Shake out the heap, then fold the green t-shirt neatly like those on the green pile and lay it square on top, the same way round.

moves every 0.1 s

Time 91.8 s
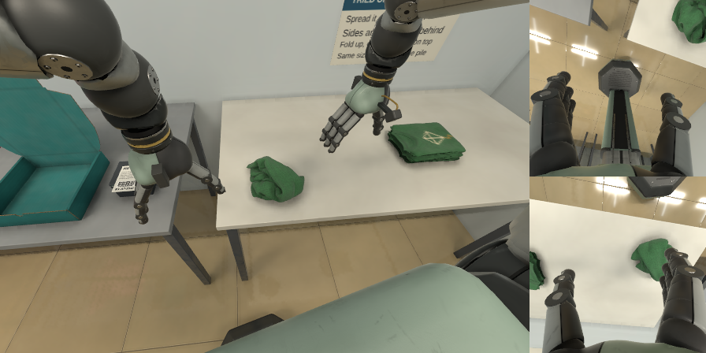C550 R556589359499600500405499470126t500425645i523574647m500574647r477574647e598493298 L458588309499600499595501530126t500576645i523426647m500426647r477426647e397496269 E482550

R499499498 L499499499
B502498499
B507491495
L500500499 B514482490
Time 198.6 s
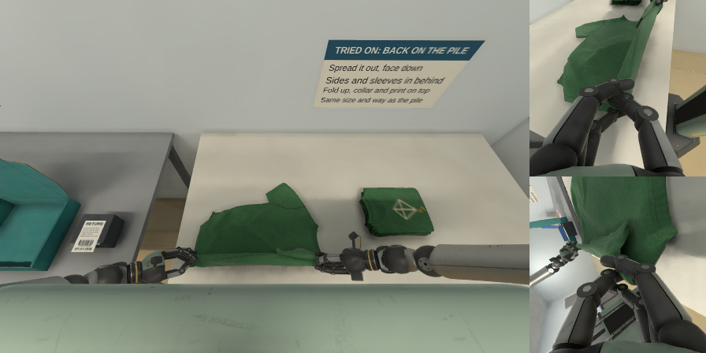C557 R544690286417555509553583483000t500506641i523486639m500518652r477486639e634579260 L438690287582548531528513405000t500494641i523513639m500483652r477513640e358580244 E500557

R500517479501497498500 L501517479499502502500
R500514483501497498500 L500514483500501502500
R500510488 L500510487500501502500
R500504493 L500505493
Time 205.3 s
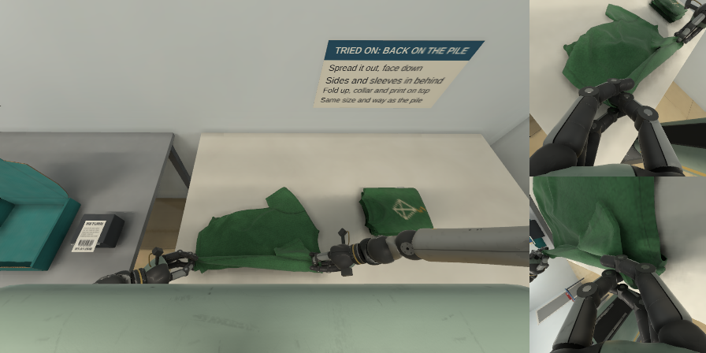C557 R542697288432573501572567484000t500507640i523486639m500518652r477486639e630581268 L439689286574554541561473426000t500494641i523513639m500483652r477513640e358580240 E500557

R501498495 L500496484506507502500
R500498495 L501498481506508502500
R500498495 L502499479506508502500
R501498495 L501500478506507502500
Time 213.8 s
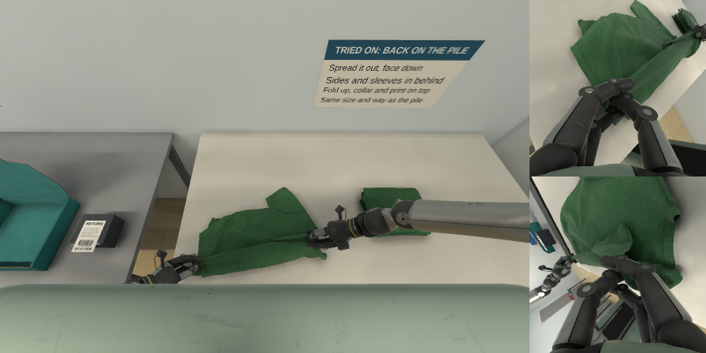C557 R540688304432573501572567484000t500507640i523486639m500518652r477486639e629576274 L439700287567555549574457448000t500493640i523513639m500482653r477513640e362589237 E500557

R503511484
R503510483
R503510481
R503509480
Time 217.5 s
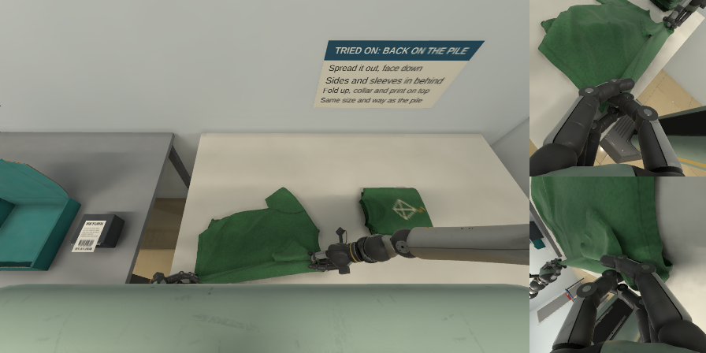C557 R541700290432573501572567484000t500507640i523486639m500518652r477486639e628583269 L440698272574553542562471427000t500493640i523513639m500482653r477513640e361586236 E500557

L499500516494489497500
L499500516494490497500
L498501517494491497500
L498503517495493498500
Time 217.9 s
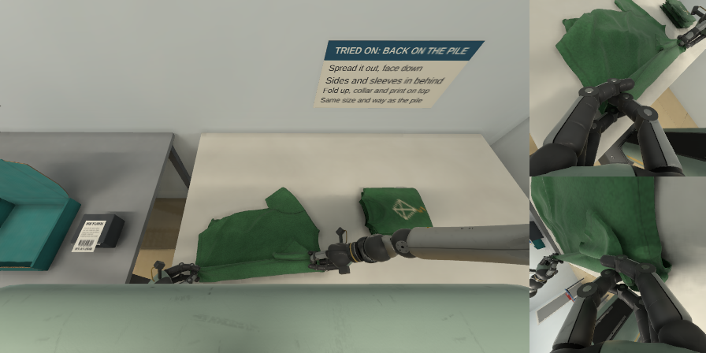C557 R541700290432573501572567484000t500506640i523486639m500518652r477486639e628583269 L440698279570554547570463439000t500492640i523513639m500482653r477513640e361587236 E500557

L499506517496494498500
L499505514497495499500
L499504510497496499500
L499502505
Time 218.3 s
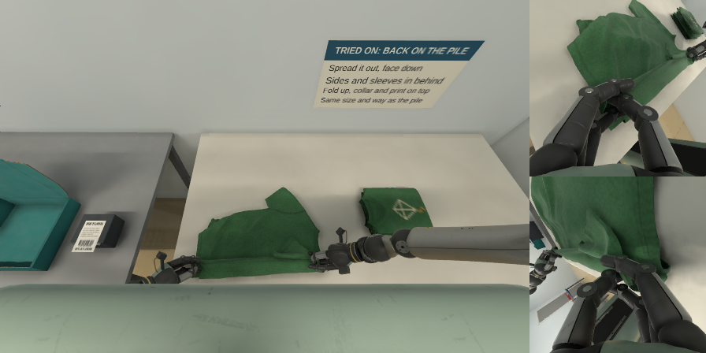C557 R541700290432573501572567484000t500506640i523486639m500518652r477486639e628583269 L439700286567555549574457448000t500493639i523513639m500482653r477513640e363590236 E500557

hold
hold
hold
R500497499t500513490i500502501m500469487r500502501 L500496499t500487491i500498501m500531487r500498500
R500494499t500498498i500514505m500482492r500514505 L500492499t500499497i500487505m500517492r500487504
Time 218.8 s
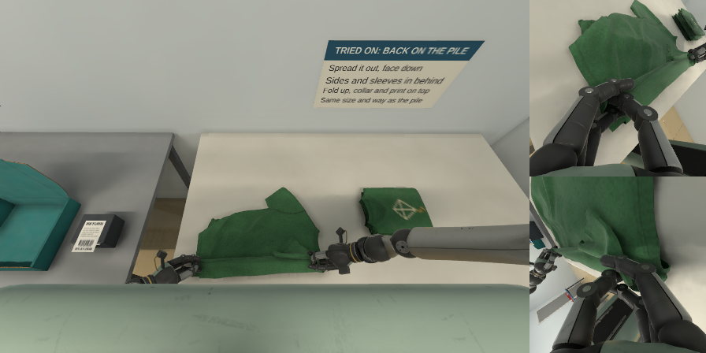C557 R541699290432573501572567484000t500506640i523487639m500518652r477486639e629583269 L439700287567555549574456448000t500493640i523512639m500482653r477513640e362590237 E500557

Rt500481504i500525507m500500496r500528507 L500494499t500520504i500479506m500500496r500477506
Rt500473505i500529506m500507497r500532506 Lt500529507i500475506m500497494r500473506
Rt500464508i500514504m500492496r500514504 Lt500531506m500495494
Rt500450506i500490498m500479494r500488498 Li500483502m500494497r500484502
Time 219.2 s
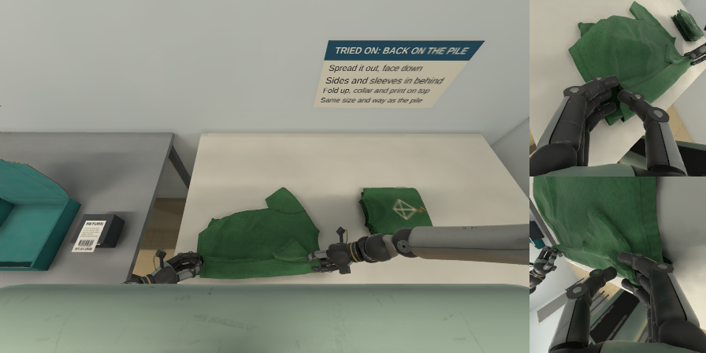C557 R541698290432573501572567484017t500485646i523512646m500519649r477514646e629582269 L439699287567555549574457448015t500514646i523490646m500482647r477489646e362588237 E500557

Rt500473504i500478494m500471491r500476494 Lt500533503i500505499m500511498r500506499
Rt500464496i500504501m500503499r500503500 Lt500515501i500503501m500508501r500504501
Rt500485495i500520502m500519501r500519502 Lt500493498i500498500m500502501r500498500
Rt500493495 Lt500487497i500490501m500493501r500490501
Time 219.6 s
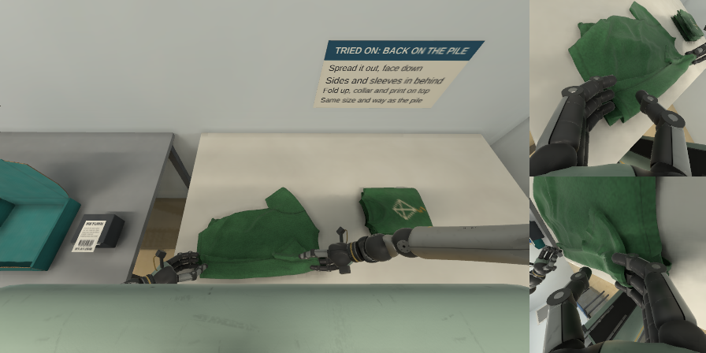C557 R541698290432573501572567484043t500446648i523507645m500507645r477507645e629582269 L439699287567555549574457448031t500535648i523488647m500487647r477488647e362588237 E500557

Rt500505497i500514501 Lm500492500
Rt500510498r500506500
Rt500511499 Li500498500r500498500
Rt500512500
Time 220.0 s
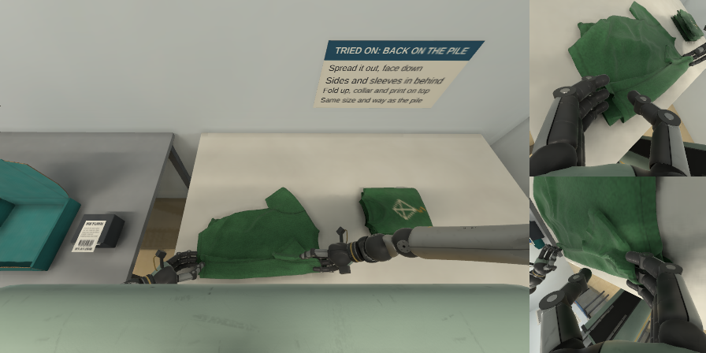C557 R541698290432573501572567484050t500452645i523520647m500520646r477520647e629582269 L439699287567555549574457448026t500523645i523479647m500479647r477479647e362588237 E500557

Rt500512500
R506499499t500512500 L496499498
R514499499t500512500 L489499495
R523499499t500512500 L481498492
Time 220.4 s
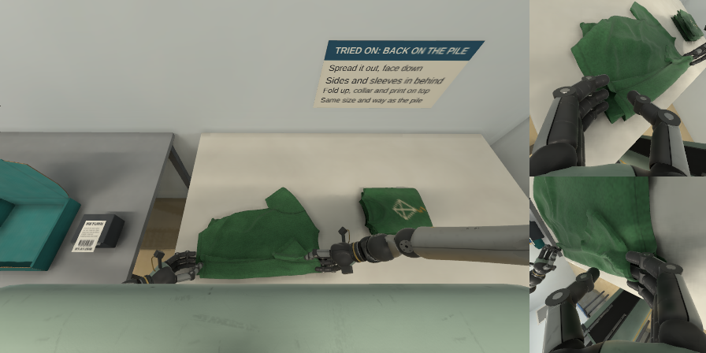C557 R544698290432573501572567484038t500465645i523521647m500521646r477521646e630581268 L437699286567555549574457448026t500523645i523479647m500479647r477479647e361588236 E500557

R531498499t500512500 L475497490
R530496500500500499500t500508498i500494499m500495499r500494499 L475496492501502501500
R520493501500500497500t500518494i500487497m500488497r500487497 L481493497501506503500
R511488503501499496500t500501500i500501500m500501500r500501500 L487488502502509505500
